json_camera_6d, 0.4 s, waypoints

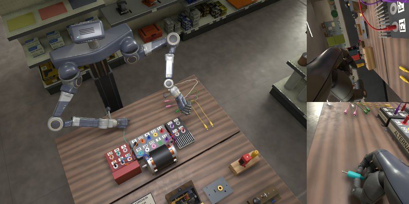R -223 149 1797, 4 10 99, 100 -4 -4, 1, tips 18 34 106, 20 57 107, 6 44 70, -10 41 61, -21 40 56. L 262 51 1600, 87 34 35, 11 -84 54, 14, tips 17 -26 106, 17 -68 107, 7 -43 74, -10 -40 66, -22 -39 60. Base. Camera 1587, -5 -54 -84
{"right": {"position": [-0.223, 0.149, 1.797], "rotation": [-0.034, -0.994, 0.103, 0.998, -0.039, -0.040], "gripper": 0.001, "thumb": [0.018, 0.034, 0.106], "index": [0.020, 0.057, 0.107], "middle": [0.006, 0.044, 0.070], "ring": [-0.010, 0.041, 0.061], "little": [-0.021, 0.040, 0.056]}, "left": {"position": [0.262, 0.051, 1.600], "rotation": [-0.478, 0.426, 0.768, 0.114, -0.837, 0.535], "gripper": 0.014, "thumb": [0.017, -0.026, 0.106], "index": [0.017, -0.068, 0.107], "middle": [0.007, -0.043, 0.074], "ring": [-0.010, -0.040, 0.066], "little": [-0.022, -0.039, 0.060]}, "base": [0.000, 0.000, 0.000]}

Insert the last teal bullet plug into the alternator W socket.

{"right": {"position": [-0.224, 0.108, 1.687], "rotation": [-0.254, -0.950, 0.180, 0.966, -0.240, 0.094], "gripper": 0.000, "thumb": [0.018, 0.041, 0.102], "index": [0.020, 0.050, 0.104], "middle": [0.006, 0.044, 0.064], "ring": [-0.010, 0.041, 0.057], "little": [-0.021, 0.041, 0.052]}, "left": {"position": [0.262, 0.051, 1.600], "rotation": [-0.479, 0.426, 0.768, 0.114, -0.837, 0.535], "gripper": 0.015, "thumb": [0.017, -0.026, 0.106], "index": [0.017, -0.068, 0.107], "middle": [0.007, -0.043, 0.075], "ring": [-0.010, -0.040, 0.066], "little": [-0.021, -0.039, 0.059]}, "base": [0.000, 0.000, 0.000]}
